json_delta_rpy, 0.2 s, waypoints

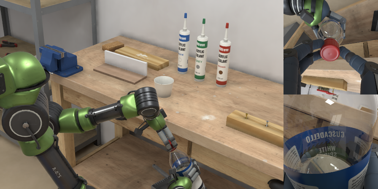R 654 -383 790, 93 29 21, 19 -89 42, 16, tips 0 -21 142, 12 12 142, -12 12 142. L 574 -345 902, 30 -36 -88, 54 83 -15, 23, tips 0 21 145, 12 -20 146, -12 -20 146. Camera -486 -1090 1772, 68 56 -46, 64 -77 1

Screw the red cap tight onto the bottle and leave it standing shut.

{"right": {"position": {"x": 0.0, "y": 0.7, "z": 0.5}, "rotation": {"roll": -0.3, "pitch": 0.6, "yaw": 0.1}, "grip": 0.01, "thumb": {"thumb_x": 0.0, "thumb_y": 21.8, "thumb_z": -8.0}, "index": {"index_x": 0.0, "index_y": -11.2, "index_z": -3.5}, "middle": {"middle_x": 0.0, "middle_y": -11.2, "middle_z": -3.5}}, "left": {"position": {"x": 0.9, "y": 0.3, "z": 0.9}, "rotation": {"roll": 20.1, "pitch": -10.3, "yaw": -45.3}, "grip": 0.08, "thumb": {"thumb_x": 0.0, "thumb_y": -34.9, "thumb_z": -18.3}, "index": {"index_x": 0.0, "index_y": 33.2, "index_z": -17.5}, "middle": {"middle_x": 0.0, "middle_y": 33.0, "middle_z": -17.3}}}
